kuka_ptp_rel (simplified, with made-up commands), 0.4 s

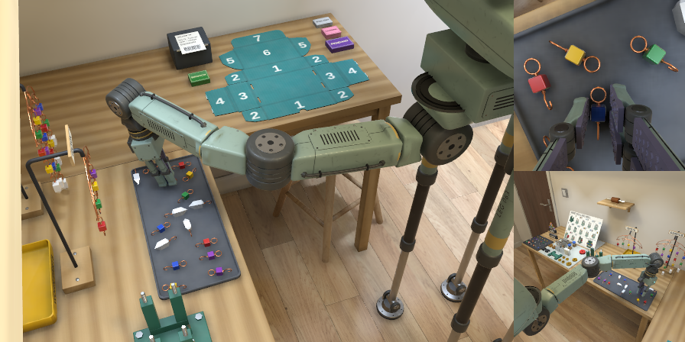R joints -3 93 88 57 -98 -103 -34, 778 -269 30, -19 8 -98, 37 93 0, 19. Torso joints 590. Base. Camera 813 715 983, -19 -68 -71, -95 30 -4

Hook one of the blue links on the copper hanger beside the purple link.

PTP_REL {A1 0.09, A2 -0.15, A3 0.02, A4 -0.14, A5 0.13, A6 0.09, A7 0.07}
